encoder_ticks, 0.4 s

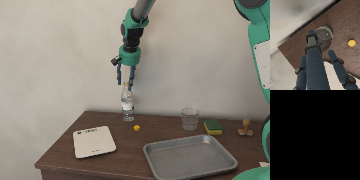R joints 53 25 27 76 0 32 30, 563 -714 203, 21 -27 -94, -97 -14 -17, 60. Torso joints 143. Camera 237 416 614, 23 -91 -36, -97 -23 -5
2654,2328,2356,2913,2052,2414,2385,60,143

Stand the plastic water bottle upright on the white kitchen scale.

2654,2330,2357,2912,2052,2411,2385,20,143
